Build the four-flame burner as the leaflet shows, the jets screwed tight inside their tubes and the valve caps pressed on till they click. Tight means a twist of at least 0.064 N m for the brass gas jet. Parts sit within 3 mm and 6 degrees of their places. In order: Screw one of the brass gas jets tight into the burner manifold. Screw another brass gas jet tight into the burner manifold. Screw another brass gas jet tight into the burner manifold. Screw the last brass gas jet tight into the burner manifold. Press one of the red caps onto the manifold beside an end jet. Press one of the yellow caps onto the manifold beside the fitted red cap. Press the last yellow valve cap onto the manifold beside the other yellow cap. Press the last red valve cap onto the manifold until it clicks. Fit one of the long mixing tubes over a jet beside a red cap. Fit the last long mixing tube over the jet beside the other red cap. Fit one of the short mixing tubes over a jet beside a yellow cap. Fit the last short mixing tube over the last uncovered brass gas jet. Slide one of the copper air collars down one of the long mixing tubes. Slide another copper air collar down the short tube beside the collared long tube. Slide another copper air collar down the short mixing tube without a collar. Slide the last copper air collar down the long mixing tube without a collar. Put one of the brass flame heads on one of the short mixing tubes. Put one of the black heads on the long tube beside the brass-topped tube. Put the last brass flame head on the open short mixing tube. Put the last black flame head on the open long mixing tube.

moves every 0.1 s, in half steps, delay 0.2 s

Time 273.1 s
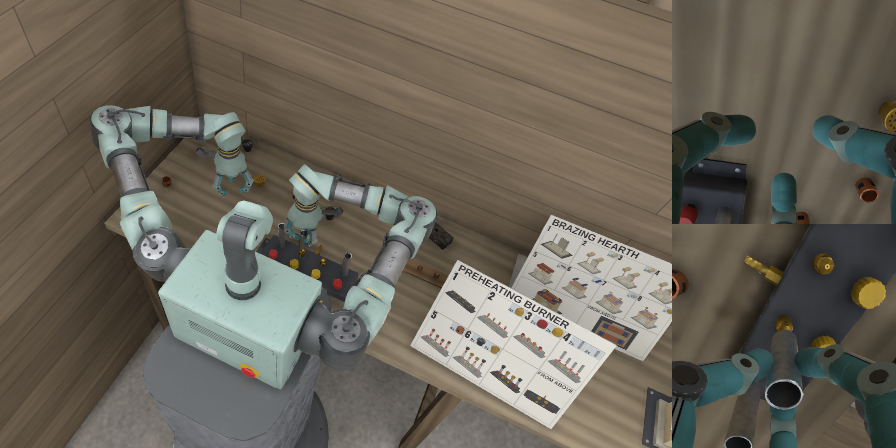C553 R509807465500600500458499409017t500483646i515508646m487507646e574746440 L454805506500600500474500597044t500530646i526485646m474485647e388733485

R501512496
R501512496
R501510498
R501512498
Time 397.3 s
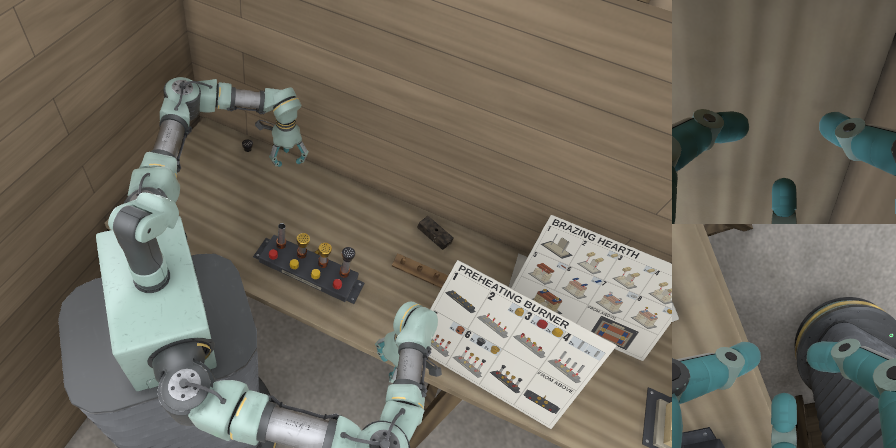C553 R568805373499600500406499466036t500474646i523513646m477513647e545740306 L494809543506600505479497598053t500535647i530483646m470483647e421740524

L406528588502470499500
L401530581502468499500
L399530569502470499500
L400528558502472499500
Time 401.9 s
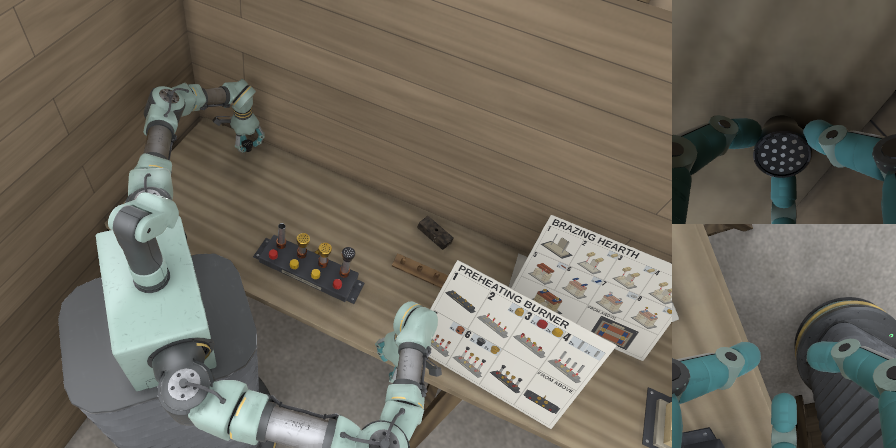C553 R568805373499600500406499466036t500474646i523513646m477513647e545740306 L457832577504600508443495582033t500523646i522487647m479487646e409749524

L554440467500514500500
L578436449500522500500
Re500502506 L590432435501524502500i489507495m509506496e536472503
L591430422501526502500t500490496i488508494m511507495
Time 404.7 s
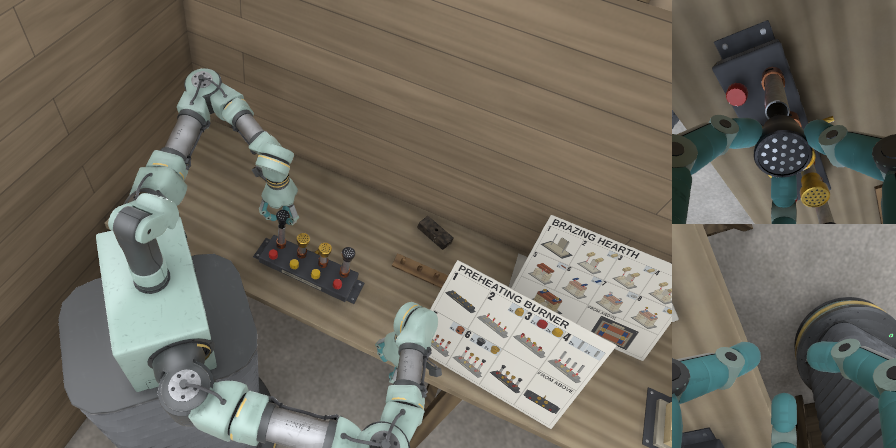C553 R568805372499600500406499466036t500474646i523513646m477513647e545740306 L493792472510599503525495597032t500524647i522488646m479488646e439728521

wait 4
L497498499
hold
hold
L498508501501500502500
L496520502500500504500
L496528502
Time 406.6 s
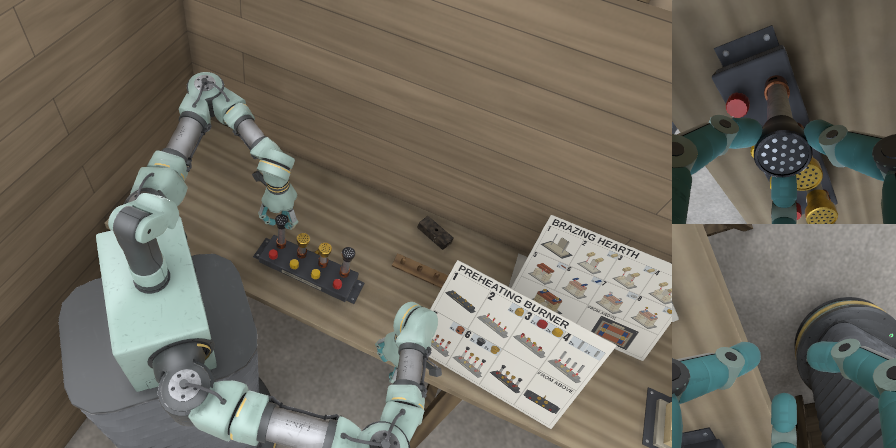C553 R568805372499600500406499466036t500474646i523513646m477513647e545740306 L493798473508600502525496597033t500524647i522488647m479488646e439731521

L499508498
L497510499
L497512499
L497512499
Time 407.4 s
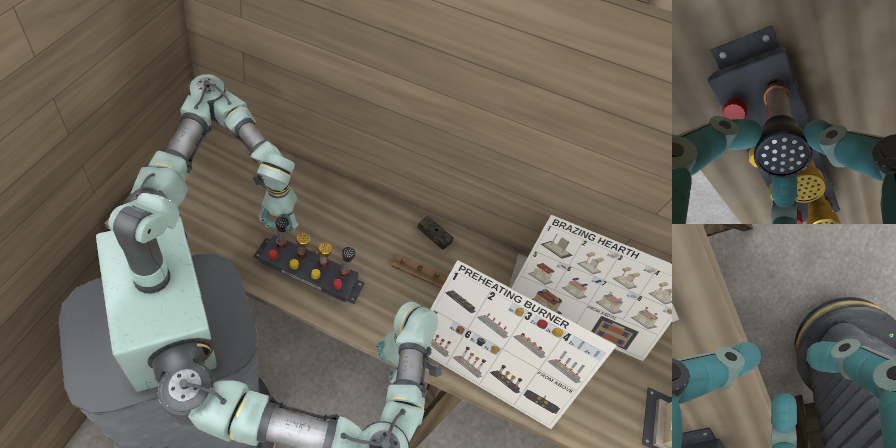C553 R568805372499600500406499466036t500474646i523513646m477513647e545740306 L493801473508600502525496597033t500523647i521487646m478488647e440733521

Lt501490496i488510494m510506495
Lt501489495i487510493m512507494
Lt501488495i486510493
Lt500494498i493505497m506503498
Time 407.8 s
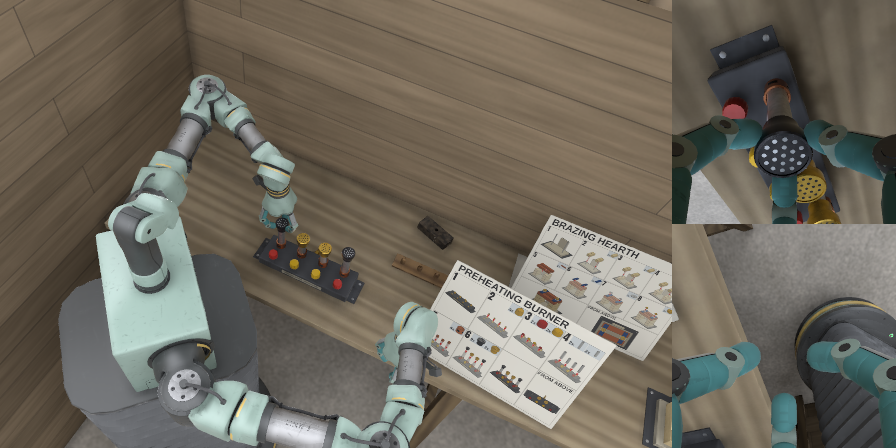C553 R568805372499600500406499466036t500474646i523513646m477513647e545740306 L493801473508600502525496597032t500524647i521488646m478488646e440734521

Lt500500501i500500501m500500501
L497498499t500502500i501499500m499499500
Lt500503500i502499500m498499500
Lt500503499i503498499m497498499
Lt500505500i504498500m496497500
Lt500504500m497498500
hold
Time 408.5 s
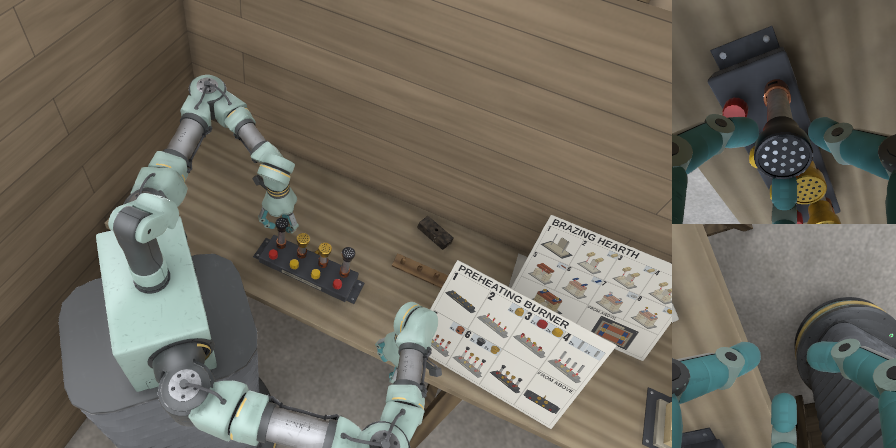C553 R568805372499600500406499466036t500474646i523513646m477513647e545740306 L493802473508600502525496597040t500528647i524486646m475486646e440734521

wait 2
L499478498
L496458500t500504500i504498500m496498500
L486436512501500502500t500512500i511494500m490494500
L468428528500500504500m490494500
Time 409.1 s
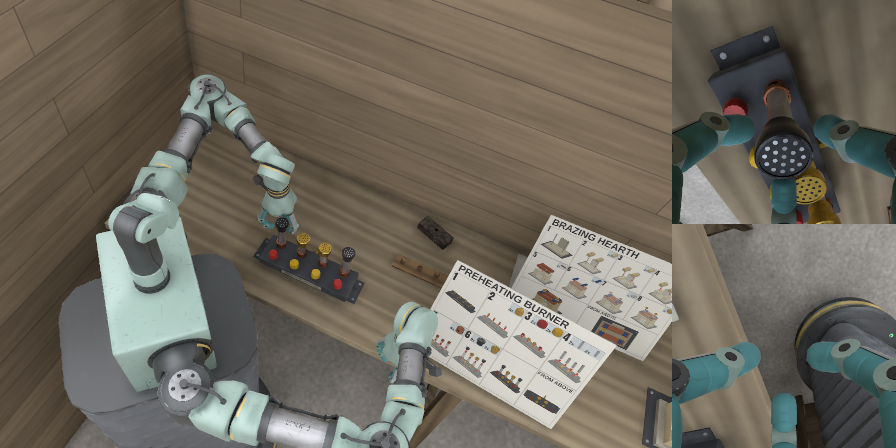C553 R568805372499600500406499466036t500474646i523513646m477513647e545740306 L493801473507600502525496597045t500531647i527485647m473485646e440733521

L446432552499500507500
L425442571497500508500
L415456582497500508500
L413466583497500508500
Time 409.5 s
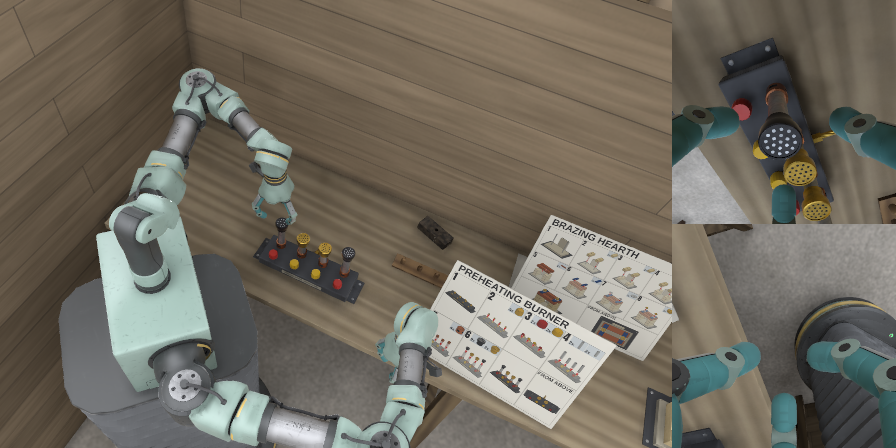C553 R568805372499600500406499466036t500474646i523513646m477513647e545740306 L489791477506600502525496597068t500542647i536479647m464479646e433729522

L428476568499500507500
L447484550
L469490525
L487494510
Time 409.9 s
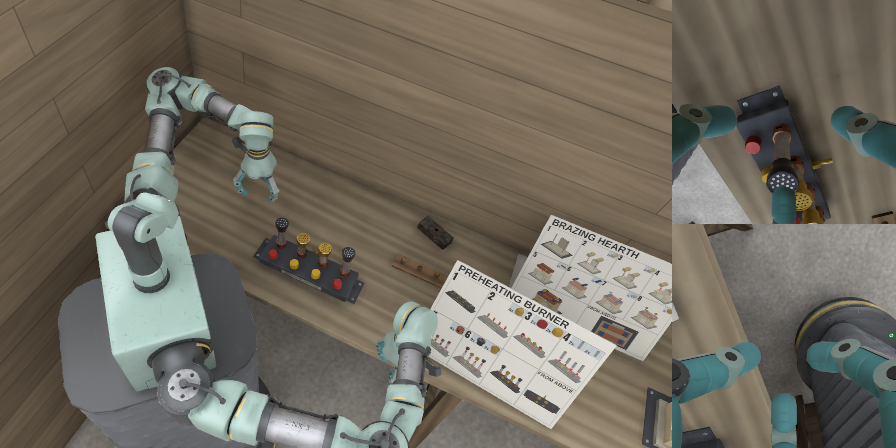C553 R568805373500600500406499466036t500474646i523513646m477513647e545740306 L475784491502600500525500597070t500543647i537479647m463478646e412733523

hold
L499496498501500502500
hold
hold
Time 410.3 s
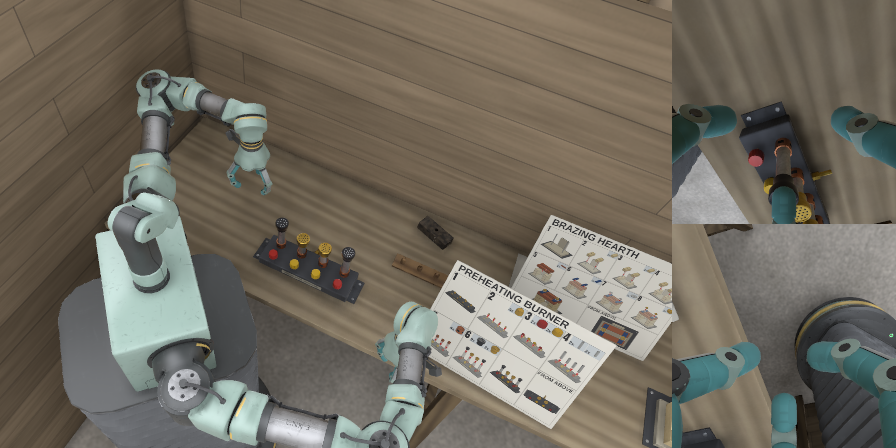C553 R568805373499600500406499466036t500474646i523513646m477513647e545740306 L471783494501600500526500597070t500543647i537479647m463478646e408734523

hold
hold
hold
hold
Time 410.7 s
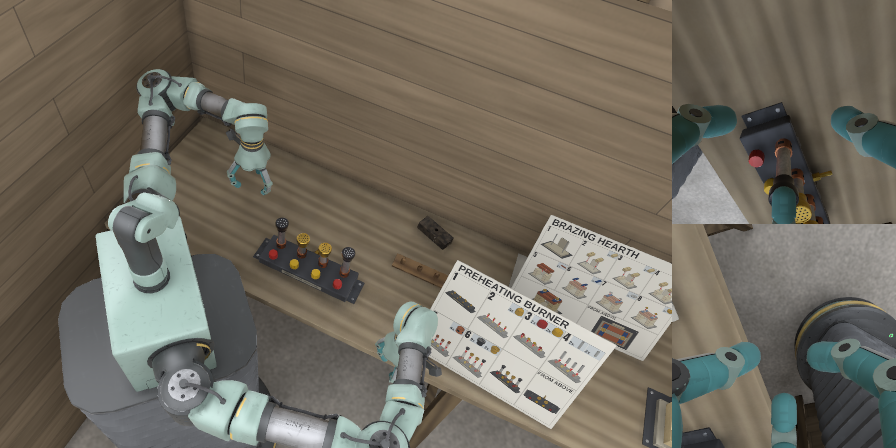C553 R568805373499600500406499466036t500474646i523513646m477513647e545740306 L472783494500600500526500597070t500543647i537479647m463478646e408734523

hold
hold
hold
hold
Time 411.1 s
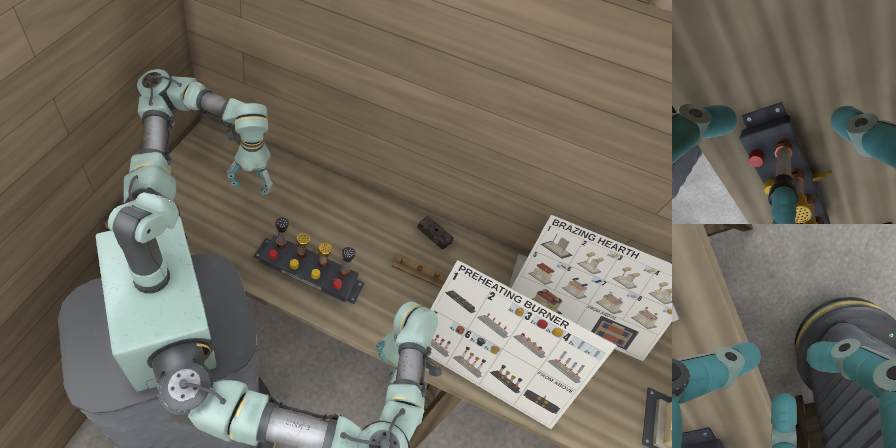C553 R568805373499600500406499466036t500474646i523513646m477513647e545740306 L472783494500600500525500597070t500543647i537479647m463478646e408734523

done
